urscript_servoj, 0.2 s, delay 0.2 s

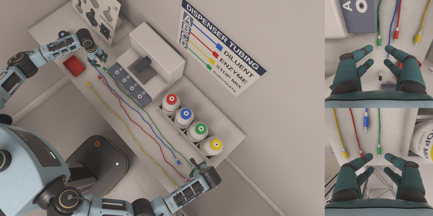R joints 42 56 -29 53 63 -89 -10, 487 -553 112, 1 6 -100, 99 -10 0, 23, tips 19 -20 131, 19 20 131, -19 20 131, -19 -20 131. L joints 58 35 -58 63 65 -88 14, 575 279 103, 0 -6 -100, -99 11 0, 24, tips 19 20 131, 19 -20 131, -19 -20 131, -19 20 131. Torso joints 769. Base. Camera 393 -377 1197, 19 17 -97, 67 -74 1
servoj([0.7365, 0.9833, -0.5076, 0.9301, 1.1064, -1.5619, -0.1819]) # right
rq_move(202) # right
set_thumb([0.019, -0.020, 0.131]) # right
set_index([0.019, 0.020, 0.131]) # right
set_middle([-0.019, 0.020, 0.131]) # right
set_ring([-0.019, -0.020, 0.131]) # right
servoj([1.0133, 0.6155, -1.0043, 1.0946, 1.1308, -1.5273, 0.2449]) # left
rq_move(200) # left
set_thumb([0.019, 0.020, 0.131]) # left
set_index([0.019, -0.020, 0.131]) # left
set_middle([-0.019, -0.020, 0.131]) # left
set_ring([-0.019, 0.020, 0.131]) # left
set_torso([0.769])
set_base([0.000, 0.000, 0.0000])

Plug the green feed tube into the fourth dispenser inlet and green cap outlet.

servoj([0.7372, 0.9829, -0.5079, 0.9289, 1.1060, -1.5622, -0.1825]) # right
servoj([0.9746, 0.5394, -1.0726, 0.9567, 1.0129, -1.4188, 0.2445]) # left
set_thumb([0.019, 0.020, 0.130]) # left
set_index([0.019, -0.021, 0.131]) # left
set_middle([-0.019, -0.021, 0.131]) # left
set_ring([-0.019, 0.021, 0.131]) # left
